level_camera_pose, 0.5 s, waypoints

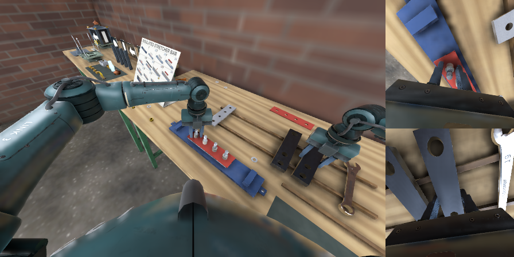R 452 432 257, -1 100 0, 66 0 -75, 50. L 14 410 365, 0 100 1, 100 0 5, 30. Base. Head 0 46. Camera 457, 0 72 70, 100 0 0
R613608314499600500566500425050 L504603341500600501600500505030 B500500500 E500500

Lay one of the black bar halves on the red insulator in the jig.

R607592317499600500573500432040 L501585341
